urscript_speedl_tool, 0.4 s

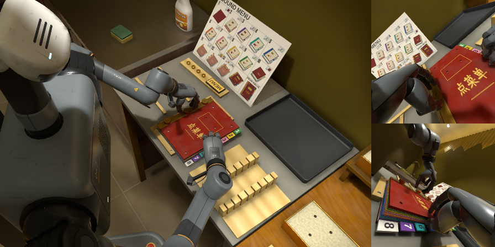R 74 1001 672, -1 77 64, -2 -64 77, 12, tips 17 32 123, 25 61 125, 6 61 124, -14 61 121. L -2 976 829, -1 100 1, -85 0 -52, 36, tips 17 -20 123, 26 -73 125, 6 -73 124, -13 -40 66. Base. Camera 1042, -1 79 61, 100 1 0

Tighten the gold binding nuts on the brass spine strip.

speedl(in_tool([0.000, 0.000, 0.000, 0.00, 0.00, 0.00]), a=5) # right
rq_move(229) # right
set_thumb([0.000, 0.000, 0.000]) # right
set_index([0.000, 0.000, 0.000]) # right
set_middle([0.000, 0.000, 0.000]) # right
set_ring([0.000, 0.000, 0.000]) # right
speedl(in_tool([0.000, -0.001, 0.041, 0.00, 0.00, 0.00]), a=5) # left
rq_move(159) # left
set_thumb([0.000, 0.000, 0.000]) # left
set_index([0.000, 0.000, 0.000]) # left
set_middle([0.000, 0.000, 0.000]) # left
set_ring([0.000, 0.000, 0.000]) # left
set_base([0.000, 0.000, 0.000])
